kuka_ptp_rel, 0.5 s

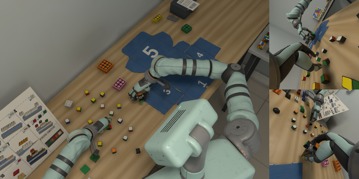R joints 73 56 -59 100 112 -67 -5, 519 -93 91, -1 0 -100, 22 97 0, 50, tips 14 11 104, 21 74 105, 7 73 105. L joints 43 61 -44 119 79 -38 -10, 482 107 56, 32 -25 -91, -27 90 -35, 17, tips 13 -18 104, 13 -60 105, 5 -36 62. Torso joints 184. Base. Camera -49 246 1185, 47 -26 -84, -49 -87 -1

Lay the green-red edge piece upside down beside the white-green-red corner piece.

R: PTP_REL {A1 2.95, A2 -9.70, A3 1.12, A4 -16.48, A5 14.05, A6 -12.97, A7 -21.92}
R: GRIP(35.0)
R: SET_thumb({thumb_x 1.0, thumb_y 0.4, thumb_z 0.1})
L: PTP_REL {A1 -1.90, A2 -1.76, A3 4.24, A4 -1.83, A5 -1.38, A6 -6.67, A7 31.47}
L: GRIP(17.5)
